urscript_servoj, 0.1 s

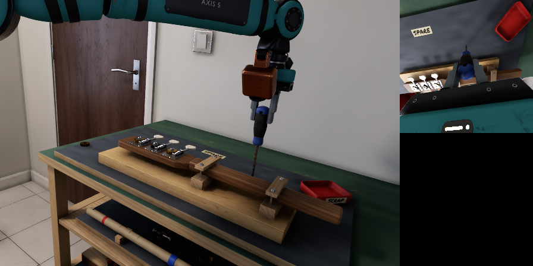R joints 34 18 72 0 90 146, 704 -436 196, 1 -1 -100, -1 -100 1, 31. Camera 66 -582 335, 86 42 -30, 47 -88 11
servoj([0.5950, 0.3071, 1.2547, -0.0015, 1.5643, 2.5521])
rq_move(183)

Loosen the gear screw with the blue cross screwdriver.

servoj([0.5954, 0.3104, 1.2438, -0.0023, 1.5817, 2.5508])
rq_move(204)
